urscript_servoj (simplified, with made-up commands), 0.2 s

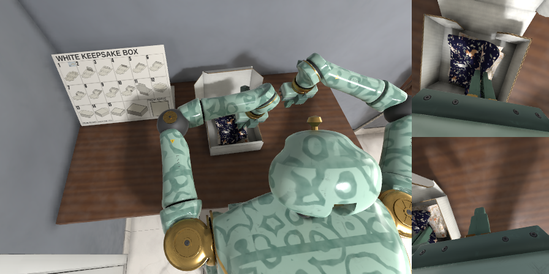R joints 116 39 -82 103 -132 120 23, 580 -173 122, 17 -1 -98, -1 -100 0, 0. L joints 115 9 -89 94 -141 126 40, 540 13 70, 18 18 -97, 2 -98 -17, 4. Torso joints 138. Base. Camera 108 194 764, 50 -4 -87, -13 -99 -2
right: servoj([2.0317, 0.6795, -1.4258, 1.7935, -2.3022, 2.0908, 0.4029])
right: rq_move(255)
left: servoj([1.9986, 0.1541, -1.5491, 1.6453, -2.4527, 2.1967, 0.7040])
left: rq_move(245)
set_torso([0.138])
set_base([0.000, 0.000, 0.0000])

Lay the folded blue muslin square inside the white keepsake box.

right: rq_move(254)
left: servoj([1.9912, 0.1492, -1.5522, 1.6413, -2.4568, 2.1920, 0.7084])
left: rq_move(254)
